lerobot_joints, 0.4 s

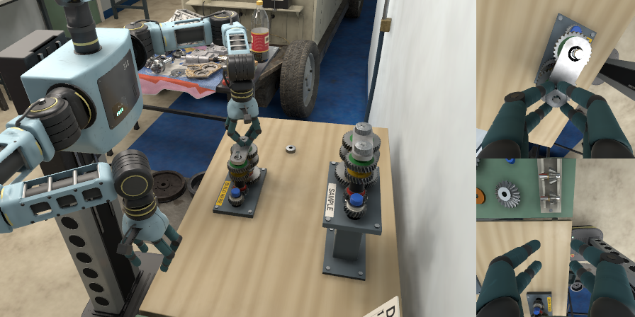R joints 96 102 -93 132 -89 93 32, 323 -385 166, 0 0 -100, -100 5 0, 43, tips 19 -30 131, 19 29 131, -19 30 131, -19 -30 131. L joints 92 31 -90 106 -88 90 -85, 429 66 167, 0 0 -100, -94 -34 0, 3, tips 19 9 130, 19 -9 130, -19 -13 130, -19 15 130. Torso joints 729. Base. Camera 634 -892 828, -18 78 -60, 98 19 -5
{"right_j1.pos": 95.9, "right_j2.pos": 102.1, "right_j3.pos": -93.1, "right_j4.pos": 131.9, "right_j5.pos": -89.0, "right_j6.pos": 92.6, "right_j7.pos": 32.5, "right_grip.pos": 39, "right_thumb_x.pos": 18.6, "right_thumb_y.pos": -29.8, "right_thumb_z.pos": 131.1, "right_index_x.pos": 18.6, "right_index_y.pos": 29.5, "right_index_z.pos": 130.8, "right_middle_x.pos": -18.6, "right_middle_y.pos": 29.8, "right_middle_z.pos": 130.6, "right_ring_x.pos": -18.6, "right_ring_y.pos": -30.4, "right_ring_z.pos": 130.7, "left_j1.pos": 92.0, "left_j2.pos": 31.3, "left_j3.pos": -90.1, "left_j4.pos": 106.4, "left_j5.pos": -88.2, "left_j6.pos": 90.3, "left_j7.pos": -85.3, "left_grip.pos": 2, "left_thumb_x.pos": 19.1, "left_thumb_y.pos": 9.5, "left_thumb_z.pos": 129.5, "left_index_x.pos": 18.6, "left_index_y.pos": -9.3, "left_index_z.pos": 130.4, "left_middle_x.pos": -18.6, "left_middle_y.pos": -12.7, "left_middle_z.pos": 130.2, "left_ring_x.pos": -18.6, "left_ring_y.pos": 14.5, "left_ring_z.pos": 130.4, "t1.pos": 729.0, "forward.pos": 0.0, "left.pos": 0.0, "turn_left.pos": 0.0}

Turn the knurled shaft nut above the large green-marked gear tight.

{"right_j1.pos": 95.9, "right_j2.pos": 102.3, "right_j3.pos": -93.0, "right_j4.pos": 132.1, "right_j5.pos": -89.1, "right_j6.pos": 92.7, "right_j7.pos": 32.6, "right_grip.pos": 39, "right_thumb_x.pos": 18.6, "right_thumb_y.pos": -30.0, "right_thumb_z.pos": 131.1, "right_index_x.pos": 18.6, "right_index_y.pos": 29.8, "right_index_z.pos": 130.9, "right_middle_x.pos": -18.6, "right_middle_y.pos": 29.6, "right_middle_z.pos": 130.7, "right_ring_x.pos": -18.6, "right_ring_y.pos": -30.9, "right_ring_z.pos": 131.2, "left_j1.pos": 91.7, "left_j2.pos": 31.6, "left_j3.pos": -89.6, "left_j4.pos": 107.1, "left_j5.pos": -88.4, "left_j6.pos": 90.8, "left_j7.pos": -107.7, "left_grip.pos": 0, "left_thumb_x.pos": 18.1, "left_thumb_y.pos": 2.3, "left_thumb_z.pos": 126.4, "left_index_x.pos": 18.6, "left_index_y.pos": 5.6, "left_index_z.pos": 123.1, "left_middle_x.pos": -18.6, "left_middle_y.pos": 1.4, "left_middle_z.pos": 123.8, "left_ring_x.pos": -18.6, "left_ring_y.pos": 0.0, "left_ring_z.pos": 124.1, "t1.pos": 729.2, "forward.pos": 0.0, "left.pos": 0.1, "turn_left.pos": 0.0}
